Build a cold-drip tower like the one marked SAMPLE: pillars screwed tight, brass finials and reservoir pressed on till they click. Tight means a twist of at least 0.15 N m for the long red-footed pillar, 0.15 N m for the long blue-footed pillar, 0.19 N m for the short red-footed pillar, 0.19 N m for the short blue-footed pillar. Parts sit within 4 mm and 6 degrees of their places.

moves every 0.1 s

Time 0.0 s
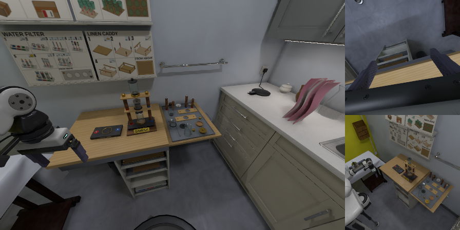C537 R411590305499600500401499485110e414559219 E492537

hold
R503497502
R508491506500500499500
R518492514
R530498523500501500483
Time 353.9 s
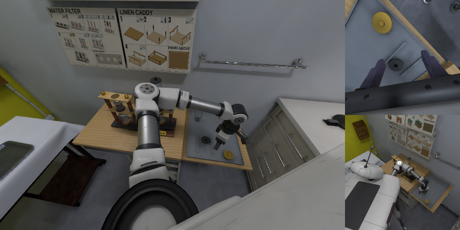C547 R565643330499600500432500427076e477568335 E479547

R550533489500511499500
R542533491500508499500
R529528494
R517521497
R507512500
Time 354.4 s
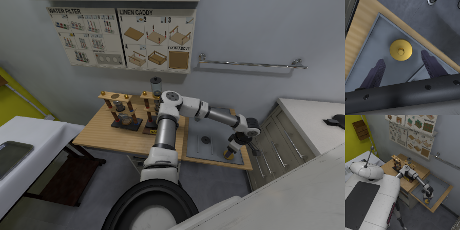C547 R585660325500600500423500436076e498578337 E479547

hold
R500500501500500500500
hold
R500501500
R500511500
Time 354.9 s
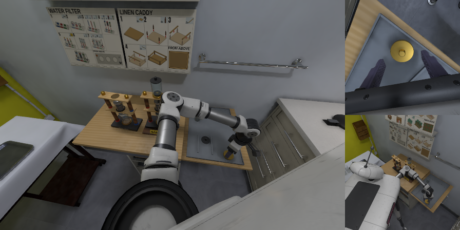C547 R585661325500600500423500436076e499579337 E479547

R501521501
R501524501
R501521500
R500512499
R500504500500500500496
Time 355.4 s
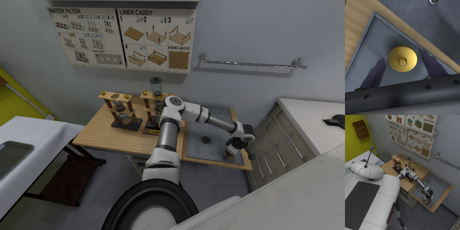C547 R586670325500600500423500436076e500584337 E479547

R500500500
hold
hold
R500500500500500500496
hold
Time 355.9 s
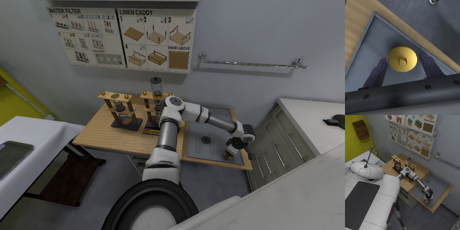C547 R586670325500600500423500436068e500584337 E479547

R500500500500500500496
hold
R500500500500500500496
hold
R500500500500500500496
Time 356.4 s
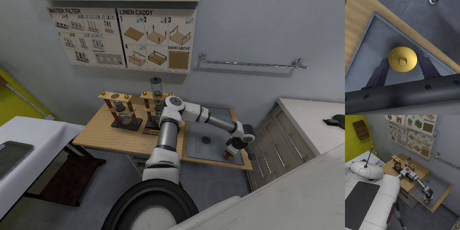C547 R586670325500600500423500436057e500584337 E479547

hold
R500500500500500500496
hold
R500500500500500500496
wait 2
R500490500
R498480500
R491475502
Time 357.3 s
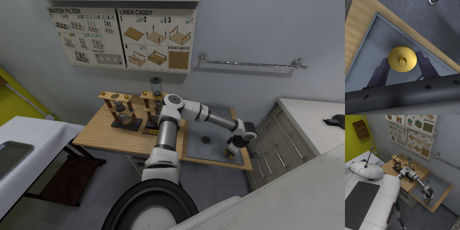C547 R585665326500600500423500436057e499582337 E479547

R481473504
R467468507500499500500
R455464510500497500500
R448462511500495500500
R444463511500495500500e440479486
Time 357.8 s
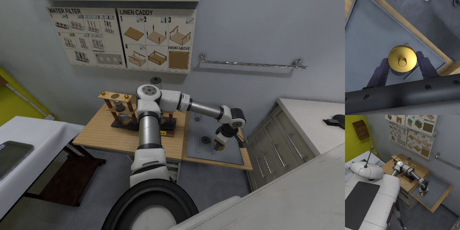C547 R563646330501600501427501432057e478570336 E479547

R442464512499494501500
R441466512499494501500
R440467512500493500500
R439469513500493500500
R438470514499493501500
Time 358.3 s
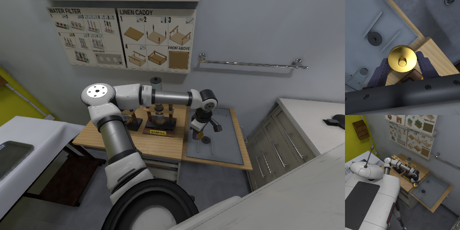C547 R531628337501600500435501424057e445560321 E479547

R438470514499492501500
R439471514500492500500
R439471515500492500500
R439470516500492501500
R440469517500492501500
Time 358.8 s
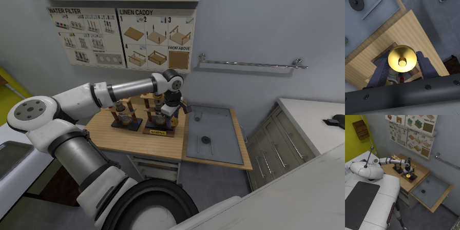C547 R497612345500600500447500415057e423554298 E479547

R441469517500492500500
R442468519500492500500
R442469521500492501500
R441471523500492501500
R441475526500493500500
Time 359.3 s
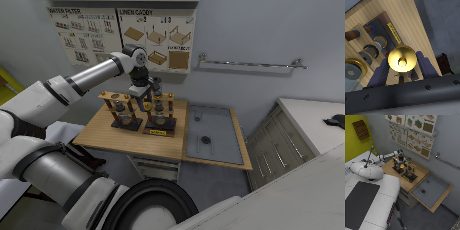C547 R465595356501600500461500408057e415550283 E479547

R440479528500493500500
R440486531501493501500
R440492534501494501500
R440498536500495501500
R441503537500495501500
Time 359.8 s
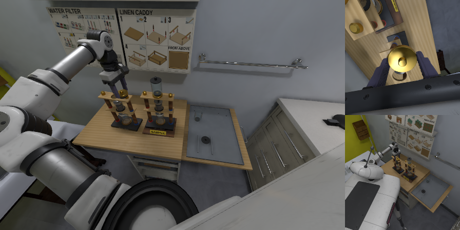C547 R433590373501600499471500404057e417551286 E479547

R445508536501496501500
R451512533501497502500
R464515525501498502500
R478515516
R490509508
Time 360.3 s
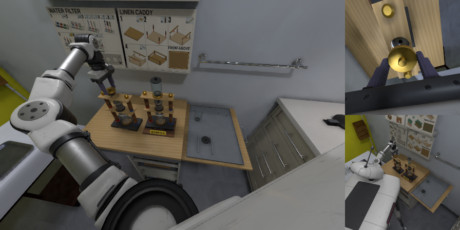C547 R413596386500600500475500403057e423555298 E479547

hold
hold
hold
R506502499
R511504498
